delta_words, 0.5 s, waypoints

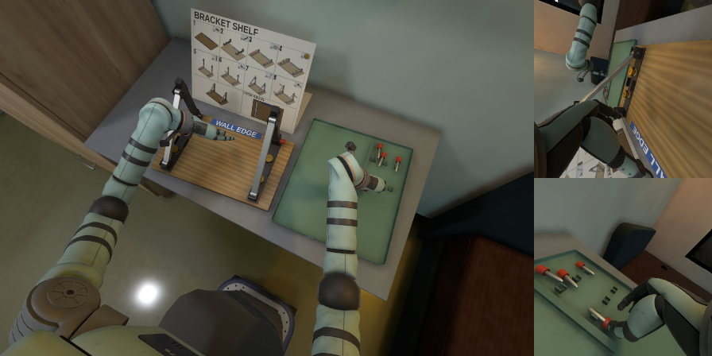R 271 783 290, 11 96 26, 93 0 -37, 11, tips 13 23 104, 13 56 105, 5 37 63. L -196 732 455, 20 86 47, -93 1 37, 61, tips 12 10 103, 13 -89 104, 5 -36 63. Base. Camera 833, -5 92 38, 100 5 0

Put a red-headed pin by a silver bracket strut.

R down 26 away 1 tipnear 2 cw 2 tipleft 1 close 1t499500501i499499501m500500500 L down 1 close 1t500500500i499500500m500500500 B500500500
